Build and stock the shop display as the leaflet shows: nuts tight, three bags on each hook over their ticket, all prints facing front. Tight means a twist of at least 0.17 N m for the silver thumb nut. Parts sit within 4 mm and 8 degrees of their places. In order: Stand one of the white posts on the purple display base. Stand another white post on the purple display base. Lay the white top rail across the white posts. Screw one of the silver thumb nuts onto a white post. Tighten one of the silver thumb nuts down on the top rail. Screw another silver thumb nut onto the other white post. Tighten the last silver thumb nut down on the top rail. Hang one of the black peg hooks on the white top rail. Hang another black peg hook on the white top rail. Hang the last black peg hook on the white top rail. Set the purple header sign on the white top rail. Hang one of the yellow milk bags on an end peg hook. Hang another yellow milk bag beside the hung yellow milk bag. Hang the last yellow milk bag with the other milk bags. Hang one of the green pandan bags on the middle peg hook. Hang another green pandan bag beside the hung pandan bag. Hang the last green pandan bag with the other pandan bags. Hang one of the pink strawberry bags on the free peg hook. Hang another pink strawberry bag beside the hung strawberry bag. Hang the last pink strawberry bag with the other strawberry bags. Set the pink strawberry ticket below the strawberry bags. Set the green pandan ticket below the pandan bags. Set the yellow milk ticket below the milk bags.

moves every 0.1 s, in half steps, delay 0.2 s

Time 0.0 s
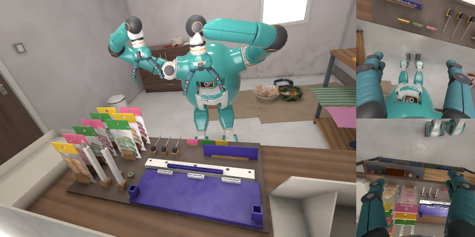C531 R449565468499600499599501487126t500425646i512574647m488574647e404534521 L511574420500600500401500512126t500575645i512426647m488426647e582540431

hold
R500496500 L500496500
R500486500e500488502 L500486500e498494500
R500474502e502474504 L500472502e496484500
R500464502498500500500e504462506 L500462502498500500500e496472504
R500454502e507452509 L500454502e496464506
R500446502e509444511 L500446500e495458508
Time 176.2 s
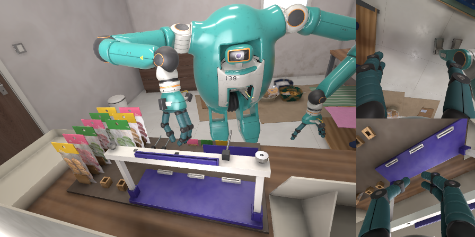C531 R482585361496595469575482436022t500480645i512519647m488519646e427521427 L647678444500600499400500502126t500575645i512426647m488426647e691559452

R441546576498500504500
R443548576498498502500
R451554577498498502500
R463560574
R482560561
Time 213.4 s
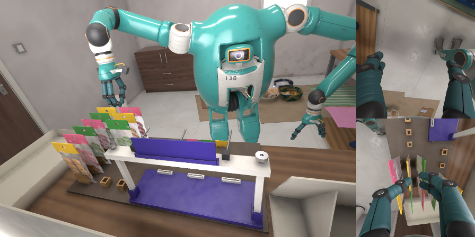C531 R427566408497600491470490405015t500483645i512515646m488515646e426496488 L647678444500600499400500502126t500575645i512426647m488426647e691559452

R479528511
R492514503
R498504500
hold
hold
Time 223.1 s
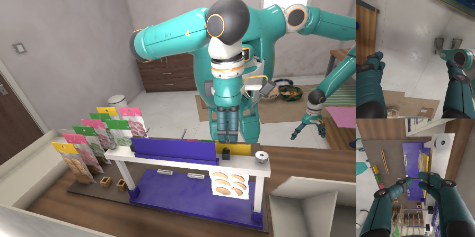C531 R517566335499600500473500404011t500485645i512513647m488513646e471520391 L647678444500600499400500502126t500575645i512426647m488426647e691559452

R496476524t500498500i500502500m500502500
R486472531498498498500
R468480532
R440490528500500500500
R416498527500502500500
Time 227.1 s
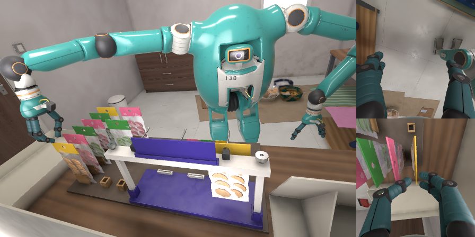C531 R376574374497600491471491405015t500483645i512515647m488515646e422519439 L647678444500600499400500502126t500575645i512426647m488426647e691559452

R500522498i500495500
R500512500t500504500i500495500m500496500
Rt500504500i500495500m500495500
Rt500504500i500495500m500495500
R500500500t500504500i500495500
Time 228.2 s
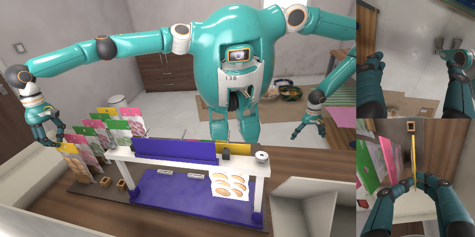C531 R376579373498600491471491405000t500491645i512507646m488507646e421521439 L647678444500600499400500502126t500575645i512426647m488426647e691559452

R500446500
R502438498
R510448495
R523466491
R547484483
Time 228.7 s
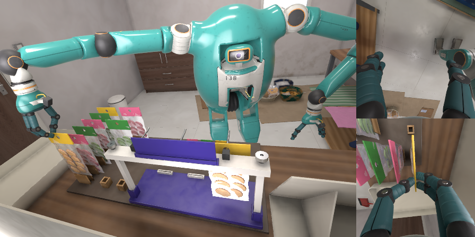C531 R377567373497600491471491405000t500491644i512507646m488507646e422517438 L647678444500600499400500502126t500575645i512426647m488426647e691559452

R572496477
R590500474e496480526
R600500475
R605500487
R604502501
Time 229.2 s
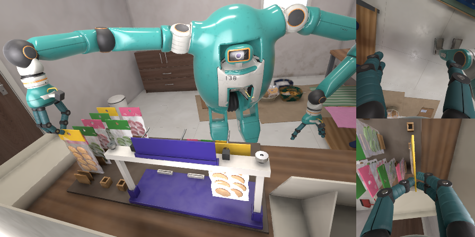C531 R397564368497600491471491405000t500491644i512507646m488507646e421513443 L647678444500600499400500502126t500575645i512426647m488426647e691559452

R603500515
R603500523
R602502529
R602502529
R602502529
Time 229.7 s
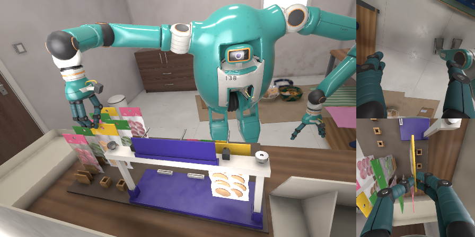C531 R425565372496600491471491405000t500491644i512507646m488507646e420509451 L647678444500600499400500502126t500575645i512426647m488426647e691559452

R602502527500500498500
R603500515
R604502501500502498500
R603502483
R600504469500502498500e519518421
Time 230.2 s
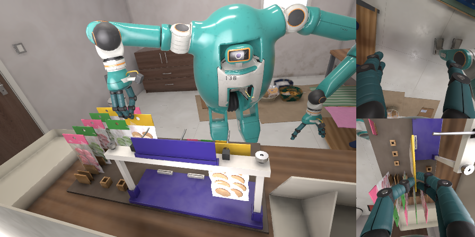C531 R452565378496600491470490405000t500491644i512507646m488507646e421509449 L647678445500600499400500502126t500575645i512426647m488426647e691559452

R599504458500502498500
R597502454
R595504454500502500500
R595502454500504500500
R595504454
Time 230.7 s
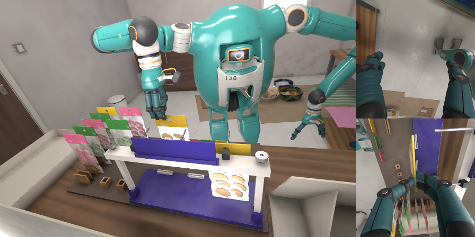C531 R479566367496600491469491406000t500491644i512507646m488507646e429515425 L647678444500600499400500502126t500575645i512426647m488426647e691559452

R595504454500502500500e565508420
R595502454500502500500
R591502456498502500500
R579504461498502500500
R564502468
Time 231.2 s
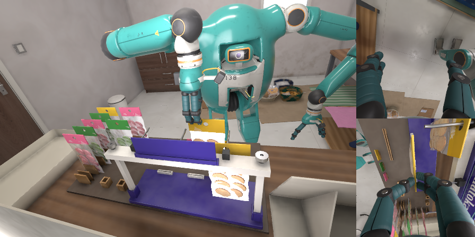C531 R505567355496600492466491406000t500491644i512507646m488507646e447518404 L647678444500600499400500502126t500575645i512426647m488426647e691559452

R546500477500502498500
R531502486
R514500493
R504500498498500500500
hold
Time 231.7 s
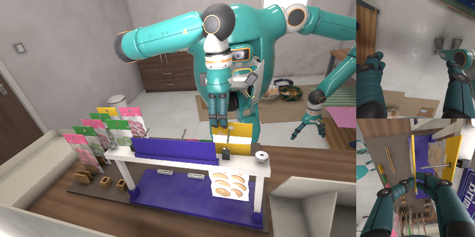C531 R516567350497600492465492407000t500491644i512507646m488507646e458520397 L647678444500600499400500502126t500575645i512426647m488426647e691559452

hold
R490498493500496500500
R483496483500492498500
R481498477
R486502473500498500500
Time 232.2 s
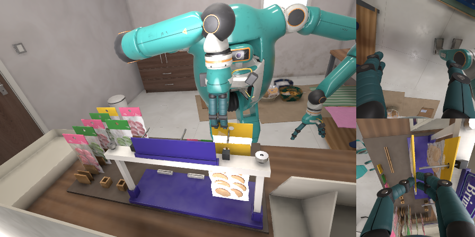C531 R515567348497600492467491406000t500491644i512507646m488507646e457520398 L647678444500600499400500502126t500575645i512426647m488426647e691559452

R488502469
R490502467
R492504473
R493506482
R497504490
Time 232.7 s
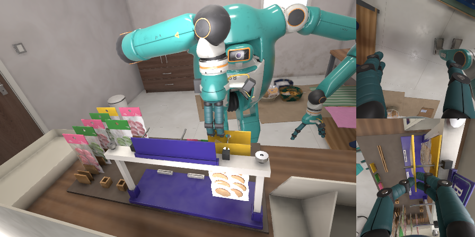C531 R511568341498600492468492406000t500491644i512507646m488507646e459520396 L647678444500600499400500502126t500575645i512426647m488426647e691559452

hold
hold
hold
Rt500504499i500496499m500497499
Rt500501500i500499500m500499500
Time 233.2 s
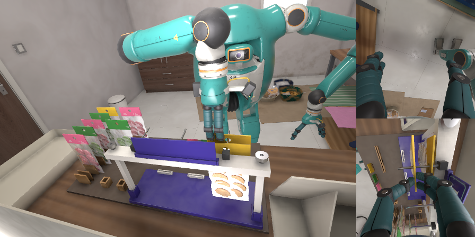C531 R511568339498600492468492406000t500491644i512507646m488507646e460521396 L647678444500600499400500502126t500575645i512426647m488426647e691559452

Rt500498500i500502500m500502500
Rt500497500i500503500m500503500
Rt500497499i500504499m500504499
Rm500503500
Rt500498500i500504500m500504500
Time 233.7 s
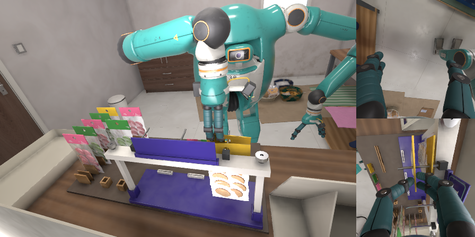C531 R511568339498600492468491406004t500488645i512509646m488509646e460521396 L647678444500600499400500502126t500575645i512426647m488426647e691559452

Rm500503501
Rt500498501
R500498502
R500490502m500501500
R502480504
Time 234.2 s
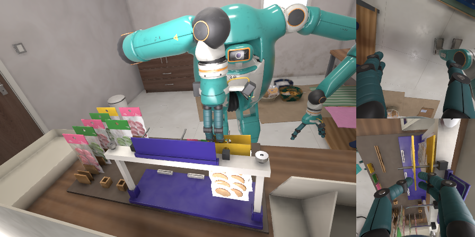C531 R511568339498600492468491406010t500486645i512513646m488513646e460521396 L647678444500600499400500502126t500575645i512426647m488426647e691559452

R510478507502498500500m500501500
R523484514506496498500
R537494518510496499500e523492489
R543502519512494499500e525494488
R533508514508494499500e521502489
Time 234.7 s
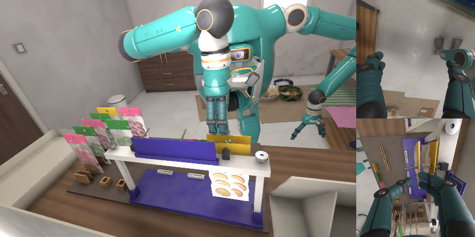C531 R516564342498600496470495405011t500485645i512513646m488514646e463519395 L647678444500600499400500502126t500575645i512426647m488426647e691559452

R514514503
R499508490
R493508484502500500500
R493502482
R493500482
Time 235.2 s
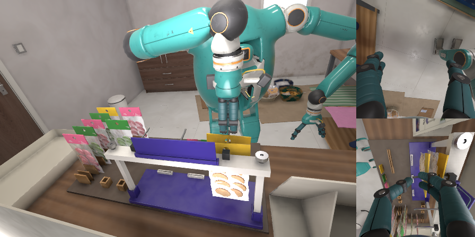C531 R519566342499600500473500404011t500485645i512513646m488514646e466519393 L647678444500600499400500502126t500575645i512426647m488426647e691559452

R495500488i500501500
R498500494
hold
hold
hold
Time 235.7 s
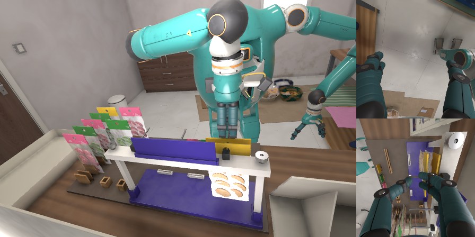C531 R518566340499600500473500404011t500485645i512514646m488514646e468520392 L647678444500600499400500502126t500575645i512426647m488426647e691559452

hold
hold
hold
hold
hold
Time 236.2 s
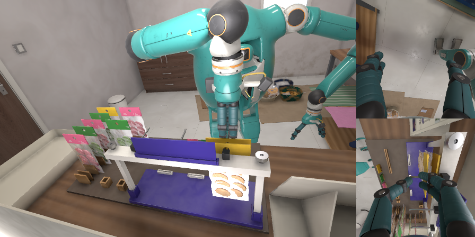C531 R518566340499600500473500404011t500485645i512514646m488514646e468520392 L647678444500600499400500502126t500575645i512426647m488426647e691559452

R501488512
R498476526t500498500i500502500m500502500
R485472539498502500500
R467480548
R442490556
